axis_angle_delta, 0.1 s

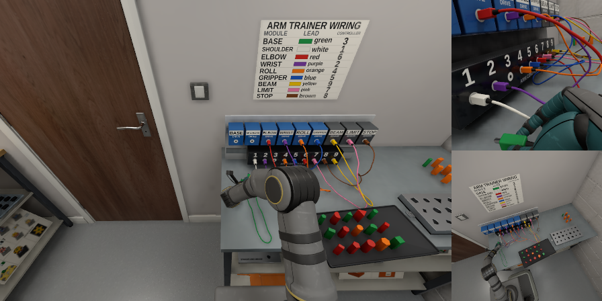R 589 40 38, 81 4 -58, 11 -99 9, 3, tips 13 28 104, 14 49 105, 6 37 54. Base. Camera 25 158 666, 77 -1 -63, -1 -100 0

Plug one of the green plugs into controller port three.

position: 1.2 -0.5 2.6; rotation: -0.93 -0.19 -0.33 7.6; gripper: 0.0; thumb: 0.0 0.6 -0.2; index: 0.1 -0.6 -0.2; middle: 0.0 0.0 0.0
base: 0.0 0.0 0.0
